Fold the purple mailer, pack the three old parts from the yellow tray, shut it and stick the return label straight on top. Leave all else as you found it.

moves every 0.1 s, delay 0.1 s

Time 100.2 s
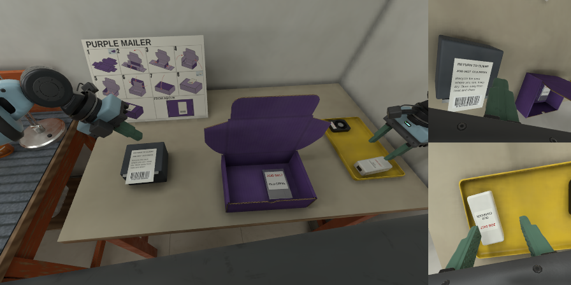C551 R635621332488599498487500599058e642546258 L452600336549586512586450508000e376551271 E494551

hold
hold
hold
hold
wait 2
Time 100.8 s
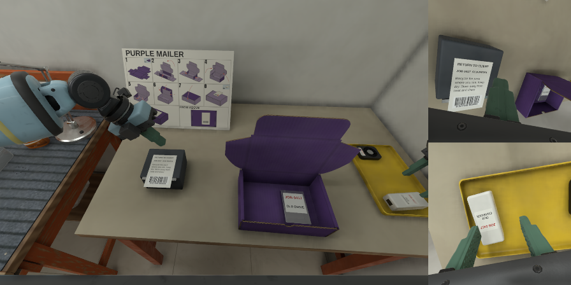C549 R644621318488599500497500600058e644547244 L463601340550586508587450499000e380552283 E500549

R498513488500498500500
R497525478500496500500
R498529482
R499524493
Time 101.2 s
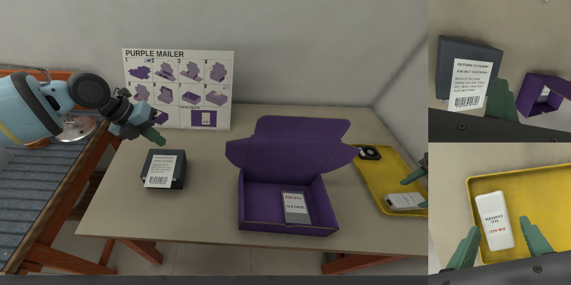C549 R643628312488599499493500600058e645548240 L463601340550586507587450499000e380552283 E500549

R499515499
hold
R500500500
R500499500500500500481
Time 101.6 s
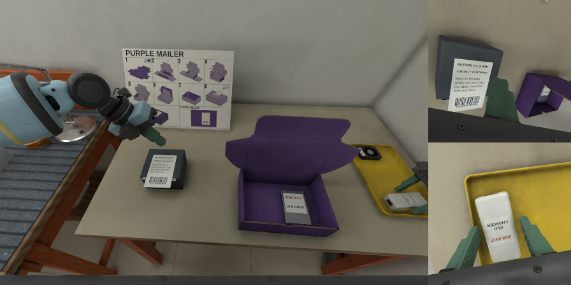C549 R643634311487599499493500600058e645549241 L463601340550586507587450499000e380552282 E500549

hold
hold
hold
hold
R500500500500500500493
R500500500500500500504
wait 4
R500477500
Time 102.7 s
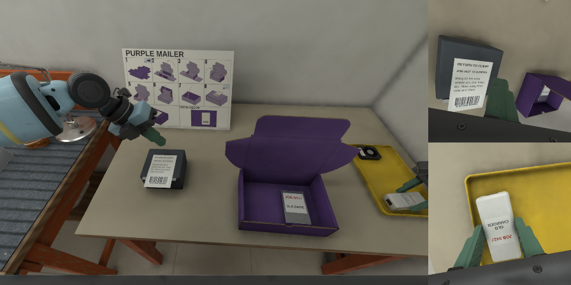C549 R643634311487599499493500600044e645549241 L463601340550586508587450499000e380552283 E500549

R497454499500501500500
R488446498500508500500
R478452496500516500500
R465465494500522500500
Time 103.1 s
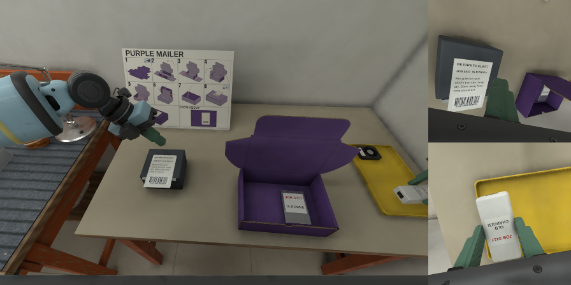C549 R641619311488599500498500600044e646546236 L463601340550586508587450499000e380552283 E500549

R454478492499526500500
R448489491499528500500
R447494490500529500500
R447494487500529500500
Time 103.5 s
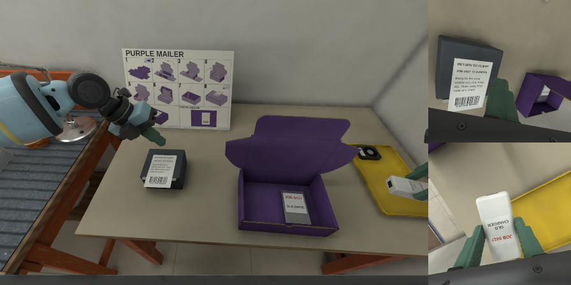C549 R623608308489599504535500594044e647545230 L463601340550586507587450499000e380552283 E500549

R449490485500529501500
R450486484500528501500
R451485484499528501500
R450490491499529500500e497496529
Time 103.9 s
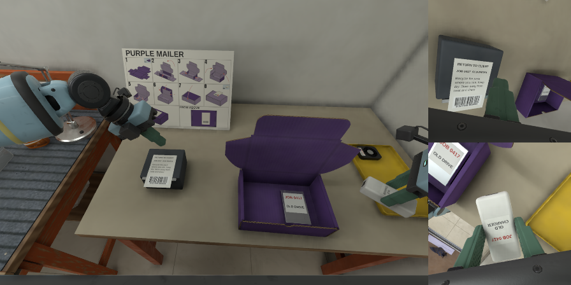C549 R598603301492599510574499567044e646545233 L463601340550586507587450499000e380552283 E500549

R447498500500529500500
R447503507500529500500
R447508510500529501500
R448509512500529500500e472500563
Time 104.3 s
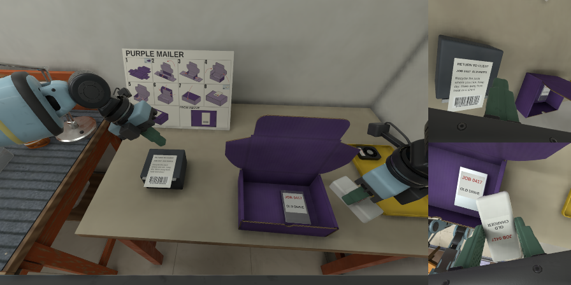C549 R578602300496599512594500535044e643544248 L463601340550586507587450499000e380552283 E500549

R448510512500528500500e466500562
R448510513500521500500e462502557
R447510513500513501500e458505551
R447509512501507501500e456506545
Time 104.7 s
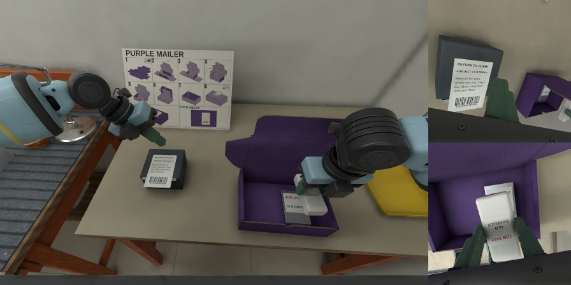C549 R555607305501599512600499498044e628544275 L463601340550586507587450499000e380552283 E500549

R451509511e457507537
R470505507
R489501502
hold
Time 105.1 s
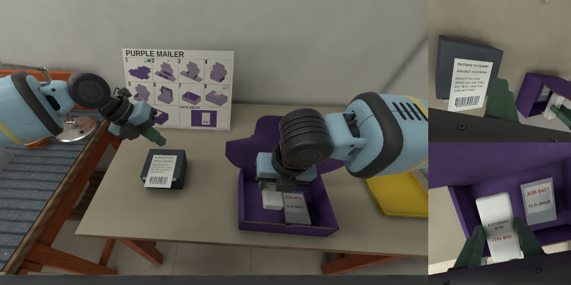C549 R536610310501599512600500492044e612547291 L463601340550586508586450499000e381552282 E500549

hold
hold
hold
R501518501
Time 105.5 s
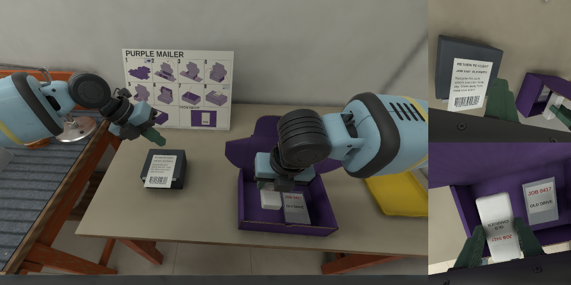C549 R536610310501599513600500492044e611547291 L463601340550586507587450499000e380552283 E500549

R502537500
R502545499
R501541500e496519500
R500533500
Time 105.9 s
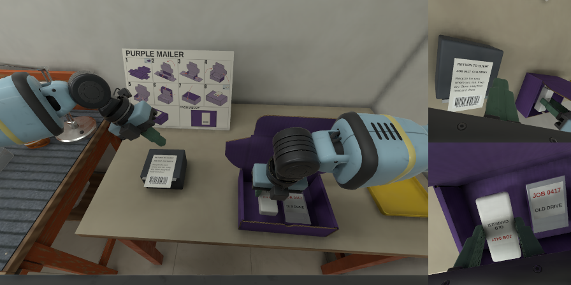C549 R536623310501599512600500492044e611554290 L463601340550586507587450499000e380552283 E500549

R500524500
R500513500
hold
hold
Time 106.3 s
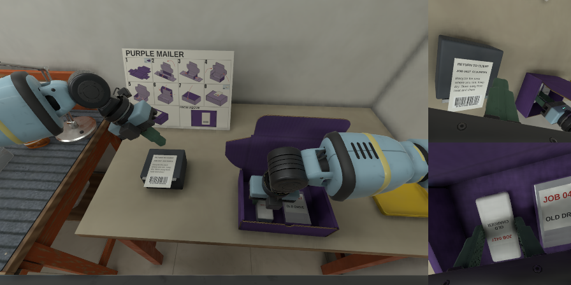C549 R536634310501599513600500492045e610559290 L463601340550586508587450499000e380552283 E500549

hold
R500502500500500500510
R500501500500500500507
R500497500
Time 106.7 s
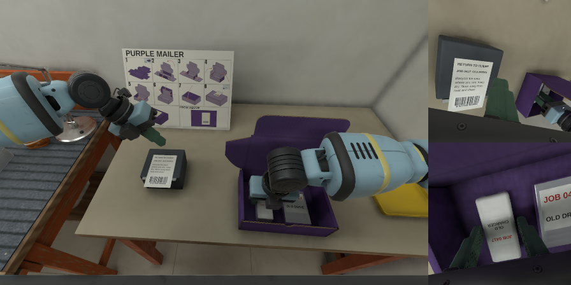C549 R536634310501599512600500492054e610559290 L463601340550586507587450499000e380552283 E500549

R500489500
R500472500
R500456499
R499448496e504470501
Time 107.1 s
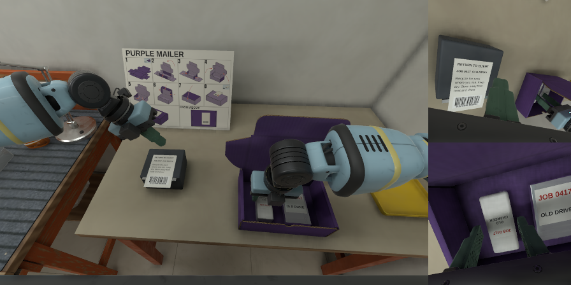C549 R536626310500599513600501492051e611557290 L463601340550586507587450499000e380552283 E500549

R502450492
R516461490
R532475489499499500503
R544488494
